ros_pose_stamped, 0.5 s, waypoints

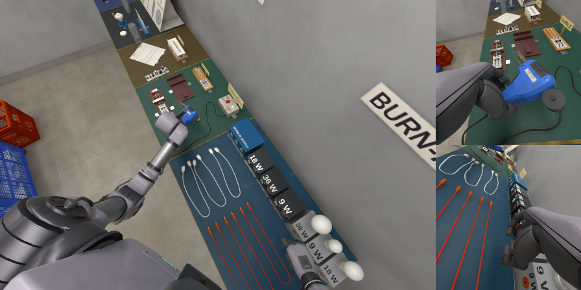R 220 -290 93, 4 3 -100, 77 63 5, 10, tips 15 29 109, 22 64 110, 5 44 74, -11 40 66, -27 38 59. L 469 403 113, 28 -30 -91, -25 -94 23, 36, tips 16 -25 124, 24 -81 126, 5 -71 126, -13 -70 122, -33 -72 110. Base. Camera 208 29 885, 31 19 -93, 52 -85 0
right_pose: {position: {x: 0.2197, y: -0.2895, z: 0.0927}, orientation: {x: 0.429, y: 0.903, z: 0.021, w: 0.013}}
right_gripper: {position: 0.0097}
right_thumb: {thumb_x: 0.0154, thumb_y: 0.0291, thumb_z: 0.1085}
right_index: {index_x: 0.0224, index_y: 0.0638, index_z: 0.1097}
right_middle: {middle_x: 0.0050, middle_y: 0.0438, middle_z: 0.0742}
right_ring: {ring_x: -0.0113, ring_y: 0.0397, ring_z: 0.0657}
right_little: {little_x: -0.0271, little_y: 0.0378, little_z: 0.0593}
left_pose: {position: {x: 0.4695, y: 0.4033, z: 0.1132}, orientation: {x: 0.972, y: -0.105, z: 0.160, w: 0.135}}
left_gripper: {position: 0.0361}
left_thumb: {thumb_x: 0.0164, thumb_y: -0.0249, thumb_z: 0.1239}
left_index: {index_x: 0.0236, index_y: -0.0808, index_z: 0.1256}
left_middle: {middle_x: 0.0050, middle_y: -0.0711, middle_z: 0.1260}
left_ring: {ring_x: -0.0129, ring_y: -0.0705, ring_z: 0.1217}
left_little: {little_x: -0.0332, little_y: -0.0715, little_z: 0.1098}
base: {forward: 0.0000, left: 0.0000, turn_left: 0.000}

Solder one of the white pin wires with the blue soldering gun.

right_pose: {position: {x: 0.2198, y: -0.2895, z: 0.0928}, orientation: {x: 0.429, y: 0.903, z: 0.022, w: 0.012}}
right_gripper: {position: 0.0098}
right_thumb: {thumb_x: 0.0153, thumb_y: 0.0292, thumb_z: 0.1085}
right_index: {index_x: 0.0220, index_y: 0.0635, index_z: 0.1096}
right_middle: {middle_x: 0.0050, middle_y: 0.0438, middle_z: 0.0736}
right_ring: {ring_x: -0.0115, ring_y: 0.0398, ring_z: 0.0650}
right_little: {little_x: -0.0272, little_y: 0.0379, little_z: 0.0589}
left_pose: {position: {x: 0.4830, y: 0.3497, z: 0.0499}, orientation: {x: 0.980, y: -0.194, z: 0.022, w: -0.025}}
left_gripper: {position: 0.0210}
left_thumb: {thumb_x: 0.0204, thumb_y: -0.0569, thumb_z: 0.1118}
left_index: {index_x: 0.0228, index_y: -0.0648, index_z: 0.1234}
left_middle: {middle_x: 0.0050, middle_y: -0.0538, middle_z: 0.1205}
left_ring: {ring_x: -0.0130, ring_y: -0.0702, ring_z: 0.1216}
left_little: {little_x: -0.0331, little_y: -0.0711, little_z: 0.1098}
base: {forward: 0.0000, left: -0.0001, turn_left: 0.000}
